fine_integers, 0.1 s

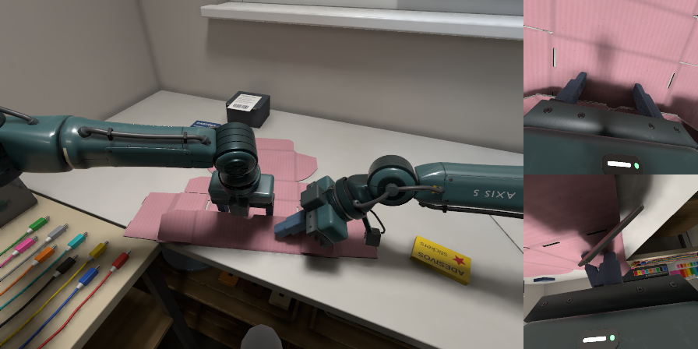R 410 -39 39, 11 72 -69, -99 14 -1, 0. L 471 31 17, 27 -3 -96, -12 -99 0, 83. Base. Head 0 40. Camera 112 0 423, 77 0 -64, 0 -100 0
40982,-3882,3858,-16018,18423,6807,0,47068,3095,1686,30878,-1920,4302,8299,0,0,0,-10,6989

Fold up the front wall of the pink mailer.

39285,-3769,6070,-16052,18588,6754,34,46809,3125,435,30894,-1968,3994,8300,-7,-18,-6,-3,6991
